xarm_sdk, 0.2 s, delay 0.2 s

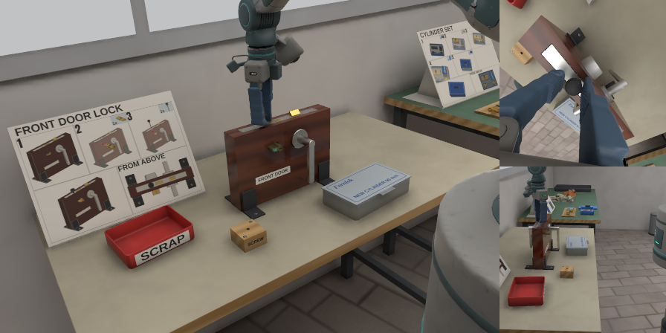R 744 -25 1005, 0 1 -100, 62 -79 -1, 31. Camera -143 516 1379, 79 -43 -44, -51 -86 -7
arm.set_servo_cartesian([744.1, -25.3, 1004.8, -179.6, -0.3, 38.2])
arm.set_gripper_position(296)

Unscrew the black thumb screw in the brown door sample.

arm.set_servo_cartesian([736.9, -25.4, 1004.4, -179.6, 0.2, 12.1])
arm.set_gripper_position(17)
